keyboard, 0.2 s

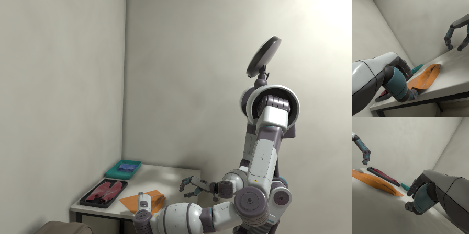R 90 651 1358, -65 69 32, -62 -72 31, 20, tips 21 38 154, 30 78 155, 6 78 154. L -129 660 1157, -16 68 72, 16 73 -66, 50, tips 21 -23 153, 30 -93 154, 6 -94 154. Base. Camera 704, 1 14 99, 100 -6 0

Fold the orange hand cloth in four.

R> x1 L> a1 f2 w4 k2
